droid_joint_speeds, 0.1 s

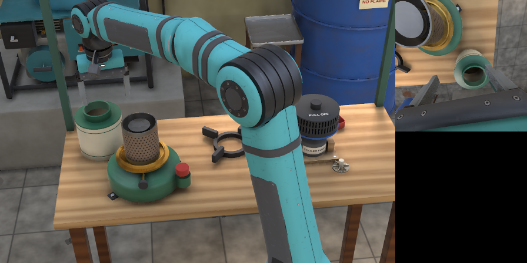R joints -13 12 91 0 78 28, 754 165 912, 0 0 -100, 25 97 0, 98. Camera -519 509 1799, 71 -34 -62, -45 -89 -4

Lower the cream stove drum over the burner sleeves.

[0.02, 0.23, -0.19, 0.07, -0.08, 0.58, 0.11]
